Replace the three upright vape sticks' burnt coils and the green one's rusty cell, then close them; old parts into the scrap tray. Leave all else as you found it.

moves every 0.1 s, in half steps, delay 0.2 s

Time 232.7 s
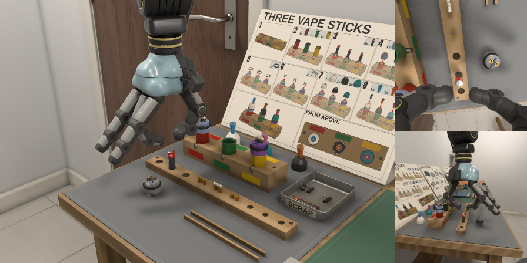C524 R483589443497600498418497443021t500477658i530625657m500521660r470623658e507443361

R501524498500502500500
R501528498
R501522498t500502500m500498500
R501512498t500505500m500495500
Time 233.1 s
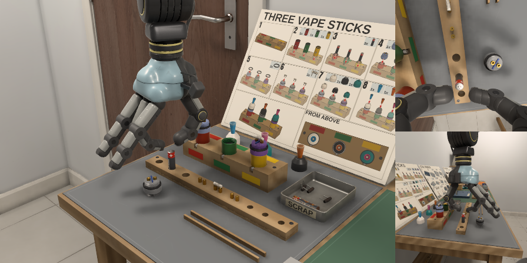C524 R483593443497600498417497444021t500477658i530625657m500521660r470623658e508445363

hold
Rt500504500m500495500
Rt500503500m500495500
Rt500503500m500495500
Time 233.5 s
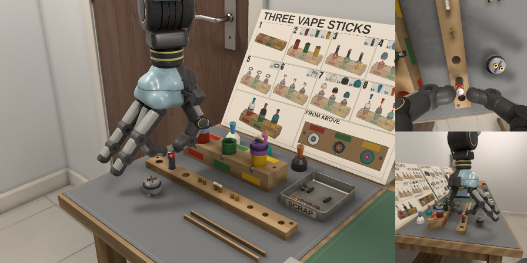C524 R483594443497600498417497444012t500481658i530625657m500516660r470623658e508446363

Rt500504500m500495500
Rt500504500m500495500
Rt500501499i500499501m500498499r500501499
R500502500t500502497i500494505m500495496r500497502
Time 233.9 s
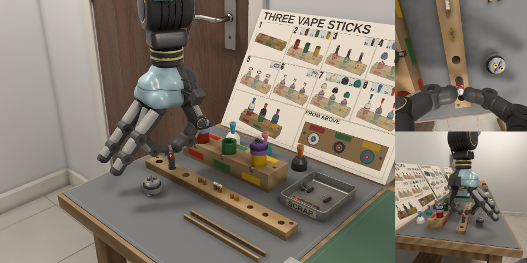C524 R483594443497600498417497444006t500483659i530625657m500513661r470623658e508446363

Ri500493506r500494505
Rt500504498i500492506m500493497r500493506
Ri500492506r500495504
R500498500i500492506m500494498r500497502
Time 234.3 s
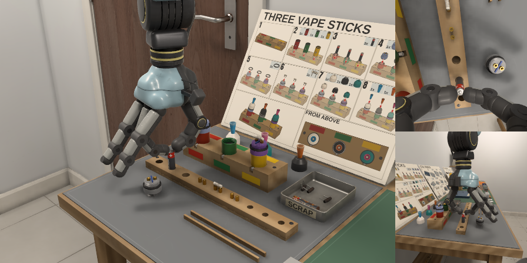C524 R483594443497600498417497444007t500483658i530618662m500512660r470615665e508446363

R500488500i500492505m500494497r500497502
R504474501i500492505
R525462503i500492505r500497502
R553456508i500492504r500497502
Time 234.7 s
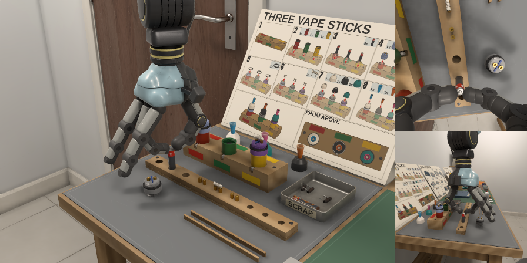C524 R483592443497600498417497444006t500483659i530608669m500512661r470611668e507444362

R577452512
R588452517
R590454516r500498501e526512465
R584460515
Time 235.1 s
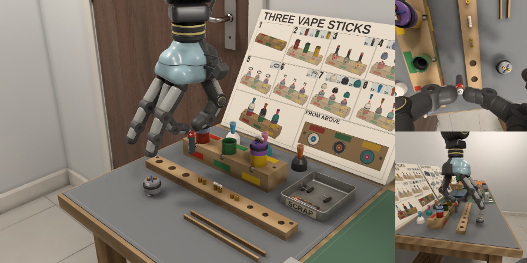C524 R498581446497600498417497444006t500483659i530600673m500512661r470609670e510444355

R560488510500500500500
R532514506r500497501
R512518502
Rr500496502
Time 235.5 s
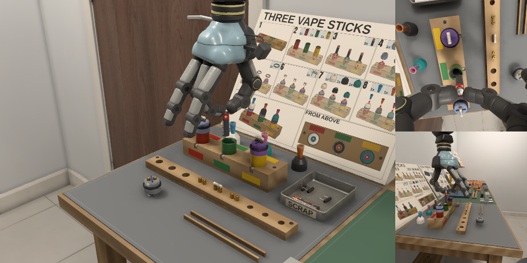C524 R511578448496600498417496444006t500483659i530600673m500512661r470606671e515447351

R500500500r500496502
hold
R500502500
R500508500
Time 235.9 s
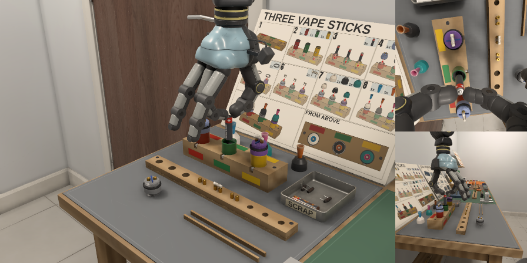C524 R512579448497600498417496444006t500483659i530600673m500512661r470601673e515448352

R500514500
R500516500
R500518500
R500526500
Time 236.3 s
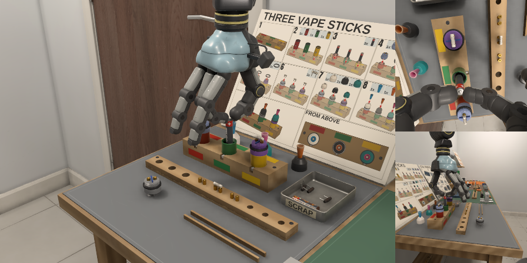C524 R512582448497600498417496444006t500483659i530600673m500512661r470601673e516449353

R500532500
R500534500
R500530500
R500516500
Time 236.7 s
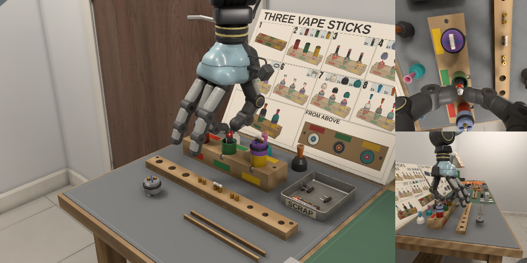C524 R512588448497600498417496444006t500483659i530600673m500512661r470601673e517452355

hold
hold
R501500498
hold
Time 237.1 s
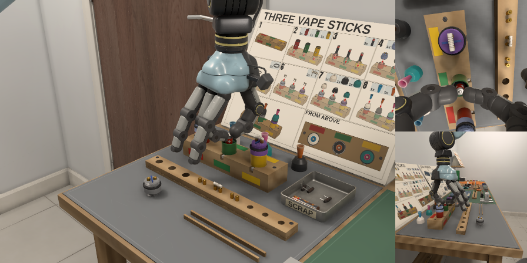C524 R512590448497600498417496444006t500483659i530600673m500512661r470601673e518453356

hold
R500500500t500502499m500497498
Rt500500501m500499500
Rt500499500m500501500
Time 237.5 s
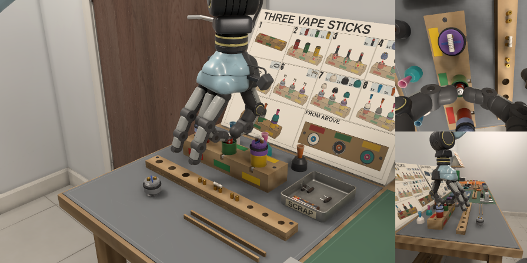C524 R512590448497600498417496444006t500483659i530600673m500512661r470601673e518453356

hold
Rt500498500m500502500
Rt500496500i500510494m500505500r500510494
Rt500493499i500517490m500508499r500515490
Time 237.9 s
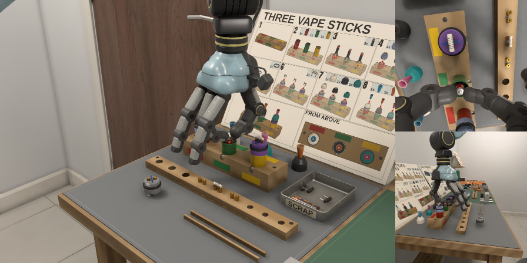C524 R512590448497600498417496444008t500482659i530600673m500513661r470601673e518453356

R500496500t500495499i500518489r500518488
R500480500501500498500t500498499i500514490r500514490
R500462500503500497500i500509493r500510493
R498452499503500497500
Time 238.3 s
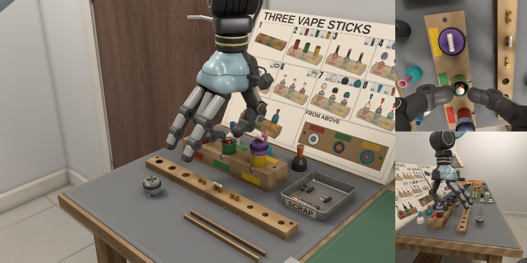C524 R512589448497600498417497444021t500477658i530619662m500521660r470619662e517452355

R498456499501500496500r500503498
R498474499i500501499
hold
Rr500501499
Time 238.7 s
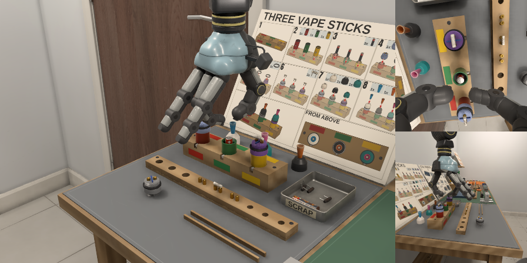C524 R512580448500600500417500444021t500477658i530624658m500521660r470624658e513446352

hold
Rt500500501m500500501r500502498
Rt500492508m500508507
Rt500473518m500529518
Rt500448520m500547519r500503497
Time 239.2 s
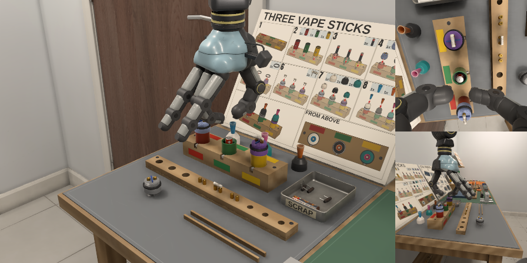C524 R512580448500600500417500444024t500475660i530625657m500523662r470623659e514446352

Rt500445512m500554511
Rt500455501m500537502
Rt500474496m500523497
hold
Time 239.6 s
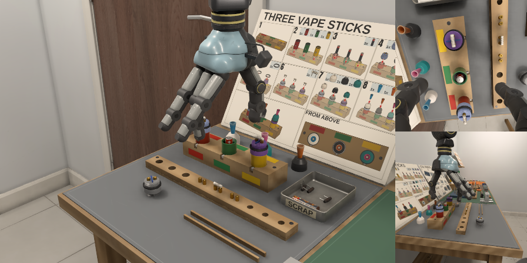C524 R512580448500600500417500444138t500419679i530625657m500580681r470623659e514446352

hold
R498488499t500500499m500500499r500502498
R491478496500504500500t500505500m500495500
R473486485500514500500t500508500m500492500
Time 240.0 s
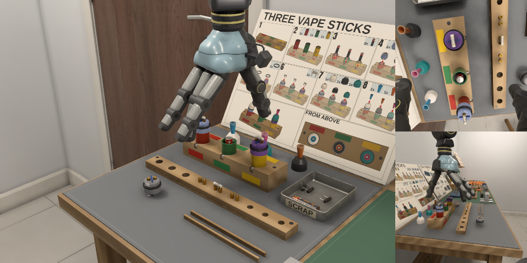C524 R512579448500600500417500444152t500408676i530625657m500589679r470622659e513446352

R458504475500522500500t500510500m500491500e479476494
R448514469500528500500t500510499m500490499e475474499
R442518467500530500500t500509499m500490499
R442520467500530500500t500507499m500490499
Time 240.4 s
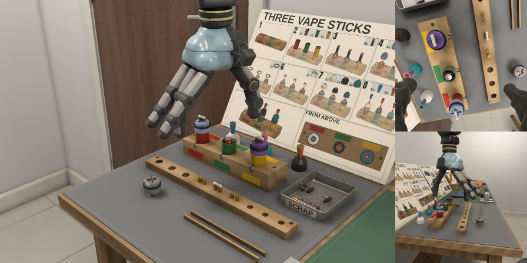C524 R503579443500600500410500457135t500419676i530625657m500578679r470622660e508440351

R442522467499530502500t500506500m500490500
R446520468499528502500t500506500m500490500
R449518472499526502500t500507500m500489500
R453518473499524502500t500508500m500489500
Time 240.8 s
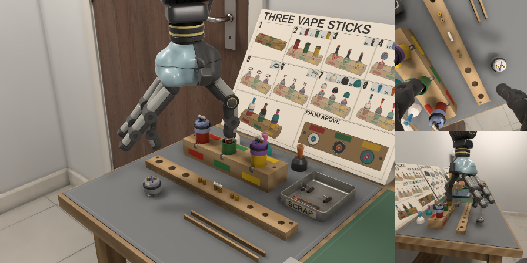C524 R491584436501600500402501479115t500427676i530625657m500565678r470622660e501434354

R457516473500524500500t500509500m500488500
R460514476500522500500t500509500m500488500
R463514479499518502500t500509500m500488500
R472514485499514502500t500509500m500489500
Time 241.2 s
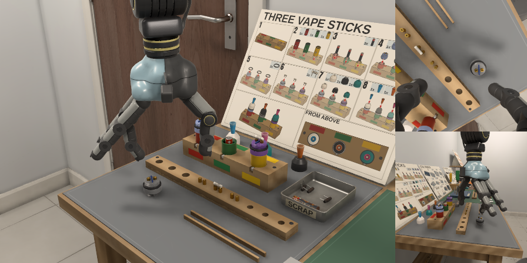C524 R481587431501600500400501498092t500436676i530625657m500551678r470622660e494430357

R481512488500510500500t500509500m500489500
R486510492500506500500t500509500m500489500
R491510495t500509500m500495500
R495510496499502502500t500510500m500495500
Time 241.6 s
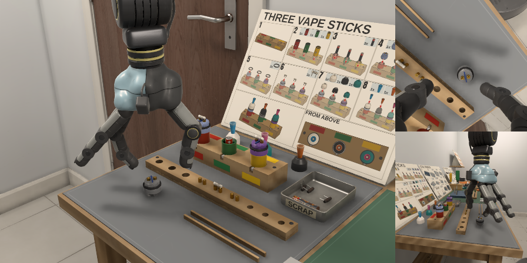C524 R476590428500600500400500506069t500446676i530625657m500538678r470622660e490429360

R495508496t500511500
R496506499500502500500t500512500
R496504499t500501500
Rt500503499i500498502m500494499r500502498
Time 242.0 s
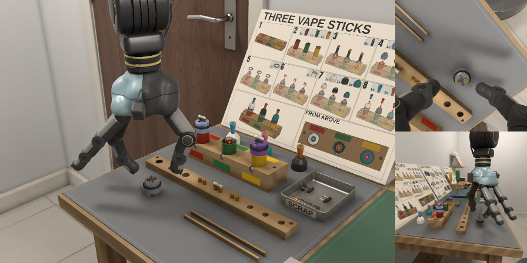C524 R476592427500600500400500508053t500457676i530625657m500533678r470622660e491429361

Rt500502499i500500499m500500501r500503497
Rt500505499m500501500
Rt500505500i500501499
R500504500i500503497m500500499
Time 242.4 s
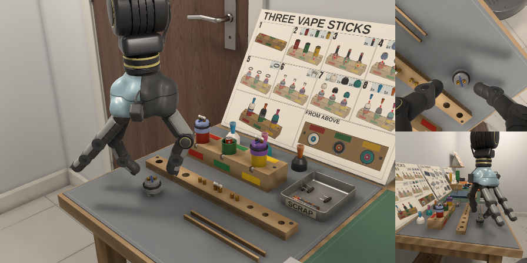C524 R475592427500600500400500508048t500460675i530622660m500532678r470621660e490429362

R498520499t500504500m500499500
R498538499t500501500i500502498m500496500r500503497
R498542499500502500500i500503497m500500501r500504496
R498534499t500501500m500499500r500504496
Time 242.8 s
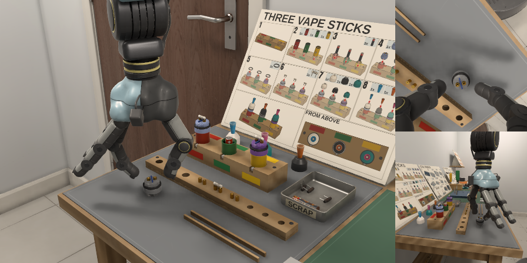C524 R475597427500600500400500508043t500465676i530621660m500531678r470621661e491432365

R498518499t500502500i500503497m500501500r500503497e506512513
Rm500501500
Rr500503497
Ri500503497r500503497
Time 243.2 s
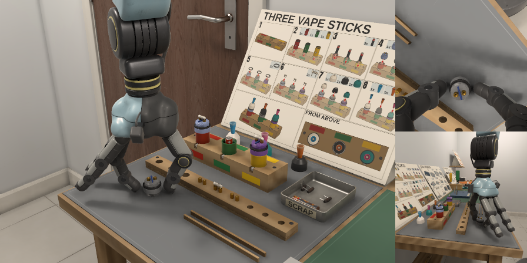C524 R475601427500600500400500509042t500466676i530620662m500531678r470619662e492434368

Rt500501500i500505495m500498500r500506495
R500502500t500504500m500495500
R500502500t500508500
Rt500506500m500495500
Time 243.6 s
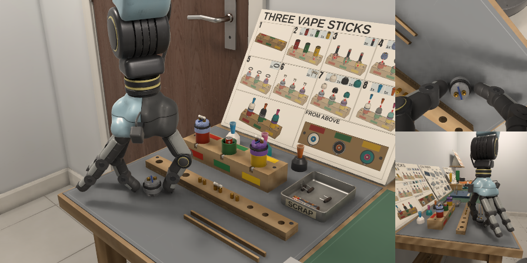C524 R475601427500600500400500509039t500467676i530619662m500529678r470622660e492434368

Rm500495500
Rt500499500m500499500
Rt500503499i500505496m500495498r500499501
Rt500506498i500501499m500490496r500495504
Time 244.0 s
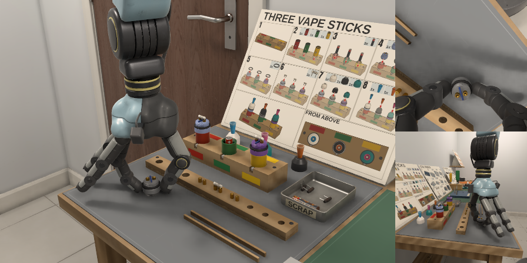C524 R475602427500600500400500508031t500472676i530619662m500526679r470624657e492435369

R500498500t500508498i500496503m500488496r500491507
R502486501t500508498i500492506r500492507
R507472503500506500500t500508498i500494505r500492506
R527458513500526500500i500497502r500492506
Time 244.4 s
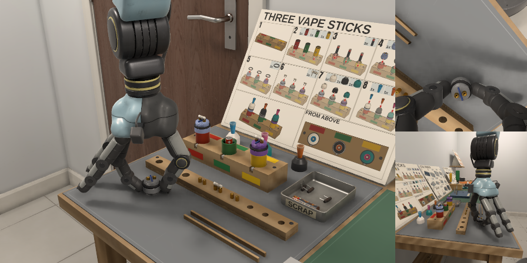C524 R475601427500600500400500508028t500473675i530613667m500524677r470617663e492434368

R547450527500546500500i500499501r500492505
R564448535500560500500r500492505
R570448540500568500500i500497502r500493504
R572448541499572502500i500498501r500492504
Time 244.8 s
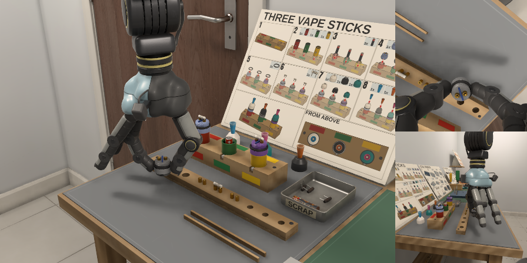C524 R484590432500600500408500538028t500473675i530609669m500524677r470607670e491430362

R572448541499572502500
R574448541500570500500i500498501r500494503
R572454541500570500500i500496502r500494503
R567482539500566500500
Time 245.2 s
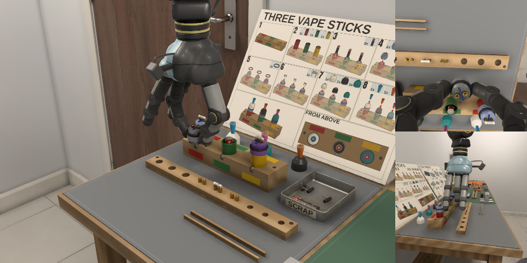C524 R500579441500600500441499581028t500473675i530607671m500524677r470599674e489428361

R558514533500556500500i500496502e514524531
R535534520501534498500i500496502e516526530
R512538507
R500524500501500498500i500496502
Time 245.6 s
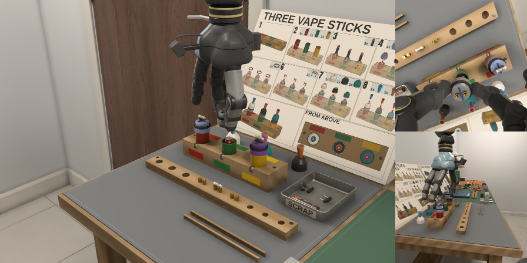C524 R512580448499600500479500598028t500473675i530602673m500524677r470595676e491432366

hold
hold
Ri500498501
hold
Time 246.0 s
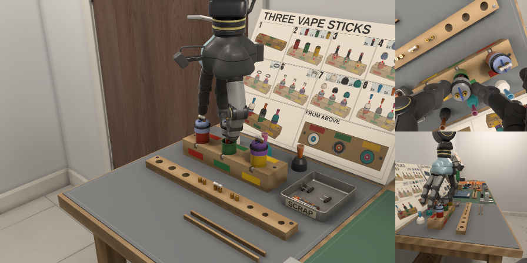C524 R512583448500600500479500598028t500473675i530598675m500524677r470595676e492433368

R500502500
R500510500
R500520500
R500520500
R500514500500502500500
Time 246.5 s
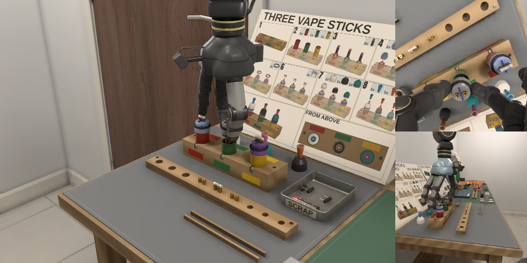C524 R512584448500600500479500598028t500473675i530597676m500524677r470595676e492434369

R500508500500508500500
R500504500500520500500
R498500499500544500500
R498500499500570500500
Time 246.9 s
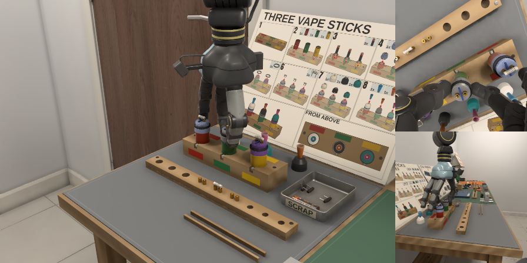C524 R512587449500600500483500599028t500473675i530597676m500524677r470595676e492435370

R499500497500588500500
R499500497500596500500
R498502499500598500500
R500502500500600500500
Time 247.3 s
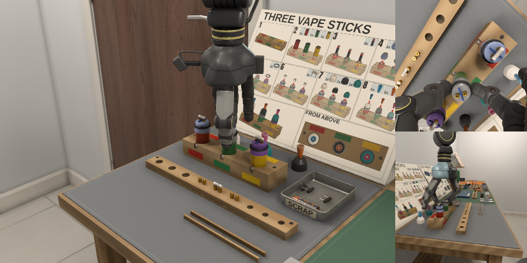C524 R512587449500600500538499593028t500474675i530597676m500525678r470595676e484433375

R499500497500602500500e465496525
R498500499500602500500
R498502499500594500500
R498500499500576500500
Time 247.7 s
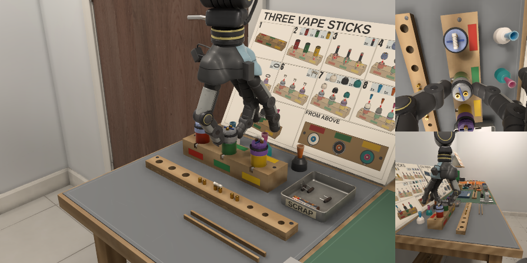C524 R512587449500600500591500541028t500474675i530597676m500525678r470595676e476431381

R499500497500548500500t500503499m500494499
R499502497500516500500t500499500m500499500
R500502500500486500500m500501500
R500502500499462502500t500499500
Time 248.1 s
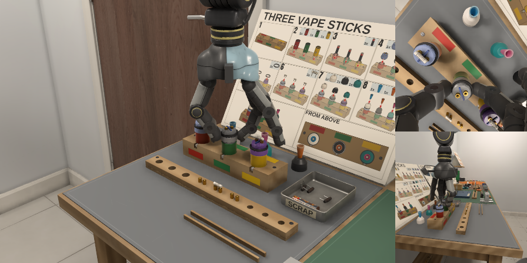C524 R512587449500600500600500493029t500474675i530597676m500526678r470595676e471431384

R500504500500438500500t500499500
R501504498500416500500t500498500m500500499
R501502498500406500500t500495500m500504500
R500500500500404500500t500496500
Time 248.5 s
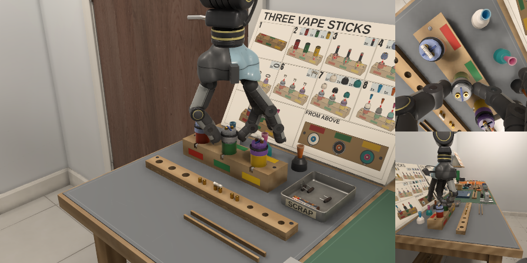C524 R512588449500600500596500528032t500472675i530597676m500527678r470595676e476432381

R500502500500404500500t500497500i500503498m500503500r500504498
R500502500500404500500t500498500i500515491r500516491
R502502501500404500500t500498500i500517490r500522487
R500500500500404500500i500516490r500519488
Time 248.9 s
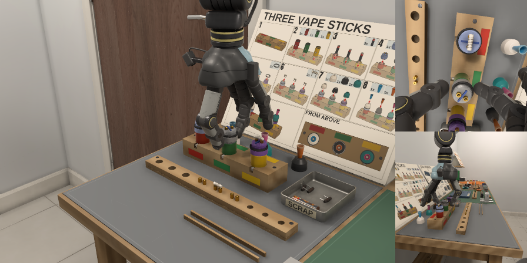C524 R512588449500600500552500586039t500468675i530599675m500531678r470597675e485433376

R500500500500410500500t500503500i500516488m500497500r500516488
R500500500500424500500t500506500m500494500e537514476
R500500500500444500500m500491500
R500500500500466500500t500502500i500502498m500496499r500501499
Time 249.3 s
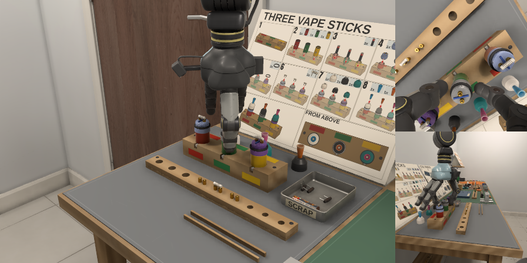C524 R512588449500600500484500599039t500468675i530620661m500530678r470621660e493436370

Rt500505499i500497502m500492498r500497503
R500500500500506500500t500508498i500492506m500489496r500493506
R501500498500530500500i500492506m500490497r500493506
R501500498500554500500t500508498i500492506m500489497r500492506
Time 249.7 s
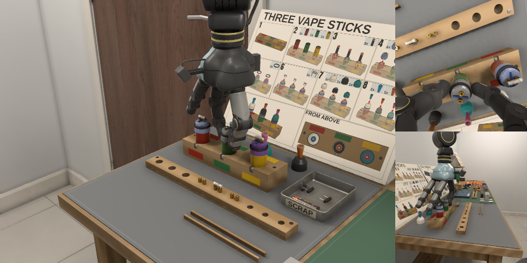C524 R512588449500600500464500593029t500472675i530622659m500524677r470622659e495437369

R500500500500574500500i500492506r500492506
R500500500500588500500i500492505r500492506
R500500500500596500500i500492505r500492505
R501500498500598500500i500492505
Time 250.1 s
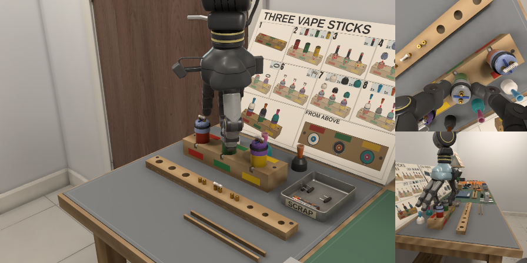C524 R512588449500600500508500600028t500473675i530612667m500525677r470613667e488435374

R501500498500596500500i500492505r500497502
R501500498500596500500i500492504r500495503e468494522
R501500498500596500500i500492504
R499500497500596500500i500494503r500498501
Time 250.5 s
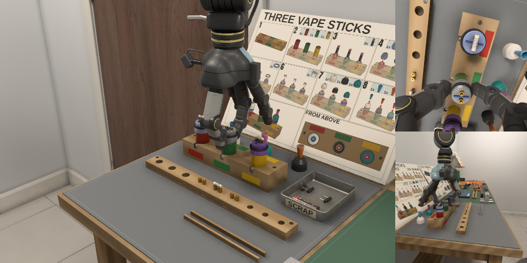C524 R512588449500600500573500568028t500473675i530602673m500525678r470606671e480433379

R499500497500588500500i500496502r500499500
R499500497500570500500
R499500497500544500500r500497501
R499500497500520500500r500496502
